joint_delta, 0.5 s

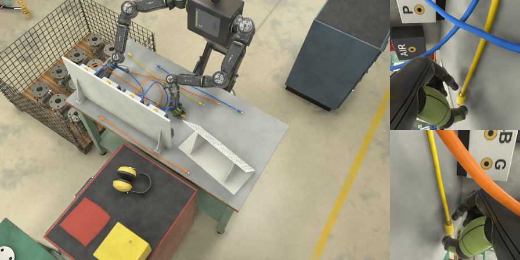R joints 74 52 -113 70 6 -33 48, 619 -485 817, 30 -68 -67, 92 40 0, 18, tips 15 24 124, 15 70 126, 7 44 74, -10 40 66, -21 39 60. L joints 58 6 -90 73 8 -105 54, 521 101 817, -1 74 -67, -100 -2 0, 17, tips 15 -25 124, 15 -70 126, 6 -44 74, -10 -40 66, -22 -39 59. Torso joints 443. Base. Camera 1390 687 2550, -42 -23 -88, -54 84 3

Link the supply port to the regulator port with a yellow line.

R489493505487490505509499t500502500i500497500m500500500r500499500l500500500 L494495498488496508503498t500497500i500504500m500500500r500500500l500500500 B500500500
